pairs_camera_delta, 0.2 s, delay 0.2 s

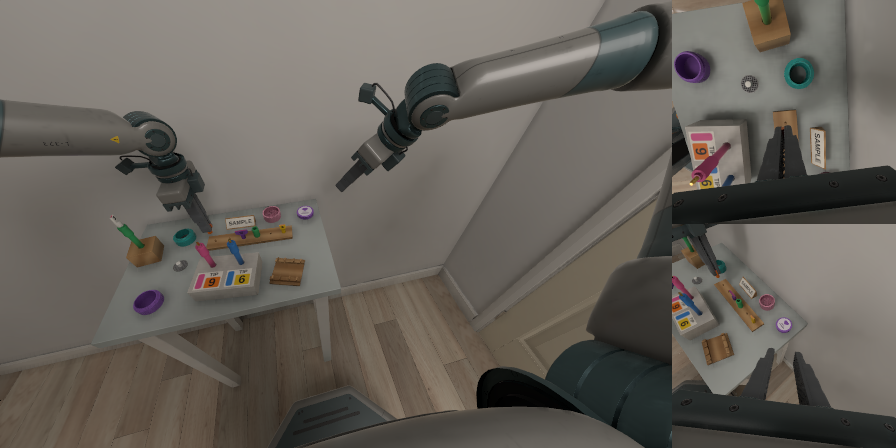R 27 -105 555, -46 33 83, 59 -58 56, 32. L -358 6 617, 0 69 73, -24 -70 67, 3. Base. Camera 529, 0 -69 -72

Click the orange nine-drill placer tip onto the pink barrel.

R: position x=+0 y=+0 z=+0 | L: position x=+25 y=-23 z=-106 rotation rx=-0.3 ry=+3.4 rz=+3.4 grip=-3 | base forward=+0 left=+0 turn_left=+0.0
